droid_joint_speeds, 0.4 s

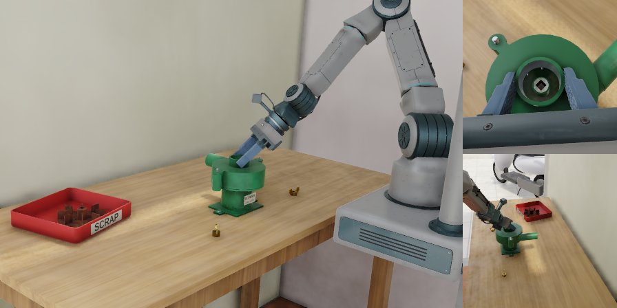R joints 44 38 68 138 37 -13 100, 481 193 138, 45 52 -73, 76 -65 0, 55. Torso joints 485. Base. Camera -473 1437 574, 60 -76 -26, -77 -63 6

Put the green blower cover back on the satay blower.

[0.00, 0.02, 0.00, 0.00, -0.01, -0.01, 0.00, 0.30, 0.000, 0.000, 0.000, 0.000]
